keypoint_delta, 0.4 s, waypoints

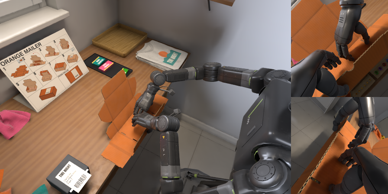R 77 838 655, -9 99 4, -47 -1 -88, 65, tips 16 7 124, 20 88 125, 4 86 125, -12 86 122, -27 85 110. L 73 806 549, -11 99 10, 72 15 -68, 59, tips 15 -13 124, 21 -87 125, 4 -86 125, -12 -87 122, -26 -83 111. Base. Camera 856, 8 73 68, 99 -10 0

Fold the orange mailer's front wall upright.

R502514501500499497505500505t500501500i501500500m500500500r500500500l499503499 L488531511531492473522515481t500504500i500500500m500500500r500500500l499496499 B500500500
